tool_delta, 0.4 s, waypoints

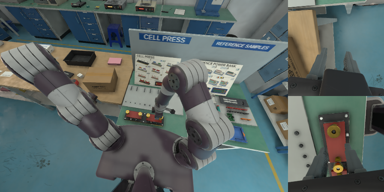R 100 704 261, -1 100 0, -9 0 -100, 39. L -349 652 322, 12 98 13, -39 17 -91, 39. Base. Camera 1641, 0 85 53, 100 0 0

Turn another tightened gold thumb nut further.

R520502500500501398500 L500500500 B500500500
